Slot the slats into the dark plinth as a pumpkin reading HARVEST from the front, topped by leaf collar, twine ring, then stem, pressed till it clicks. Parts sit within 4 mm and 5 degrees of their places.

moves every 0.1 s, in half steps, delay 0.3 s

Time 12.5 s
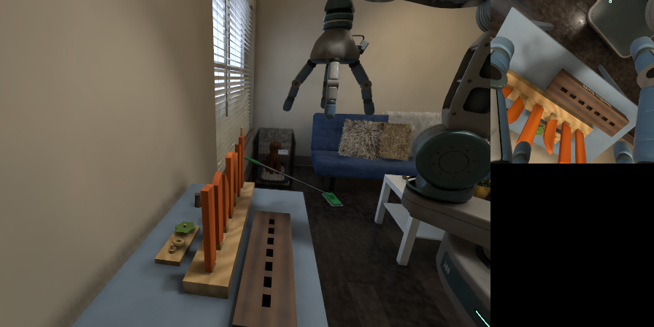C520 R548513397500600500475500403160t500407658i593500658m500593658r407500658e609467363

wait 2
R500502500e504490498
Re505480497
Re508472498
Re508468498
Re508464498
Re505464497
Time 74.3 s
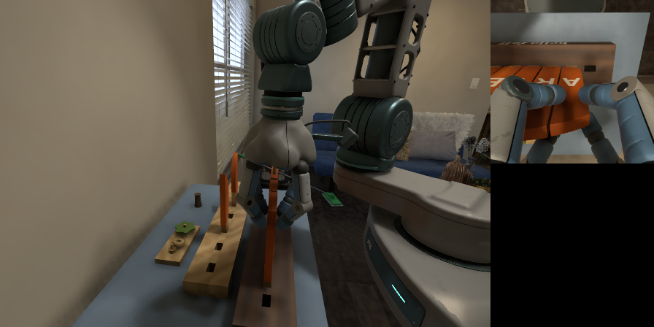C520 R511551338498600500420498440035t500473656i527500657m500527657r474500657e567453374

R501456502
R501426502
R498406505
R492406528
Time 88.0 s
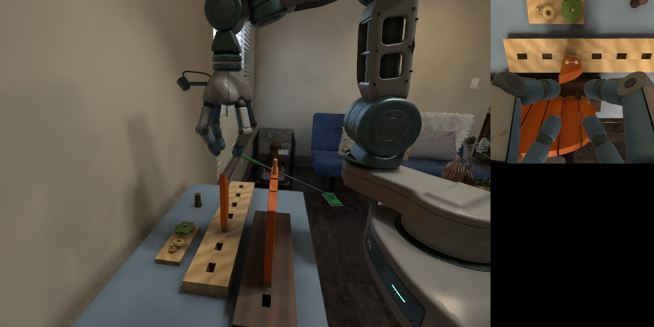C520 R488538383501600500580499560045t500468657i532500658m500532658r468500658e556454376

hold
hold
R500516500
R500536500
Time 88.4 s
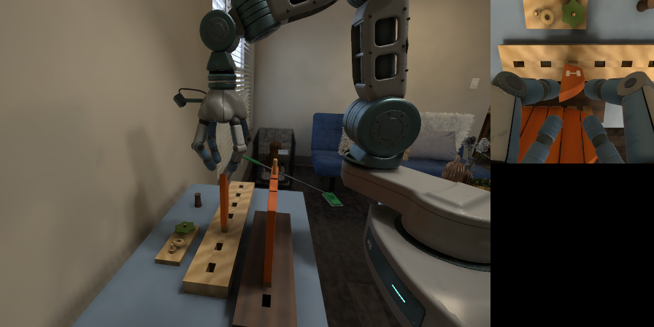C520 R488543383501600500580500560045t500468657i532500658m500532658r468500658e555454376

R501558502
R501568502501500502500t500506500i494500500m500494500r507500500
R500562500t500512500i488500500m500488500r513500500
R500544500t500512500i488500500m500488500r513500500
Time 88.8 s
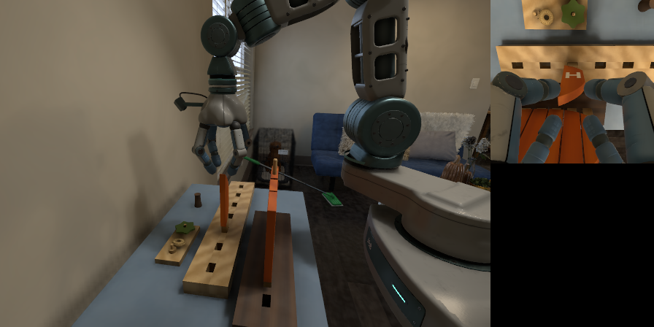C520 R488548383500600500580500560045t500468657i532500658m500532658r468500658e552455376

R500524500t500509500i491500500m500491500r508500500
Rt500507497i489500495m500489495r511500495
Rt500515491i477500486m500477486r525500485
Rt500522485i466500476m500466476r536500475
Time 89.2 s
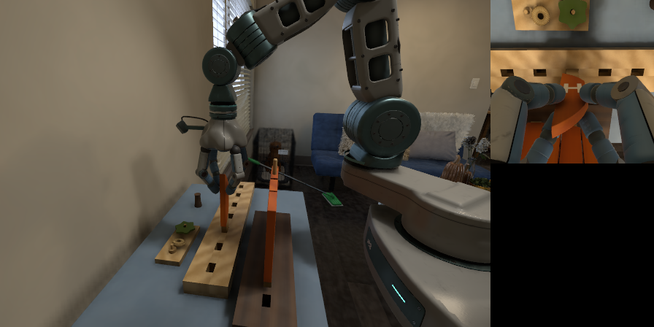C520 R488560383500600500580500560024t500479658i522500658m500522658r479500658e548456376

hold
hold
hold
R500478500
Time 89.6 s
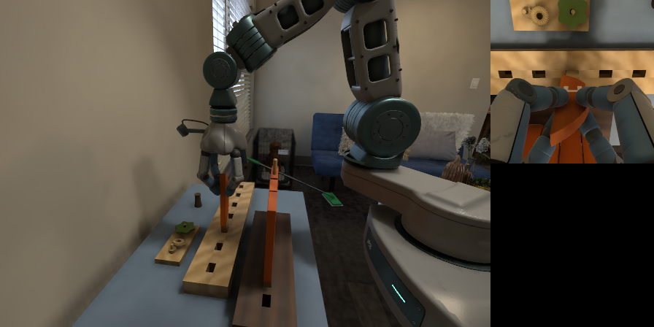C520 R488560383500600500580500560018t500481656i518500656m500519656r481500657e548456376

R500458500500498500500
R500446500500492500500
R500448500500486500500
R502456499500476500500
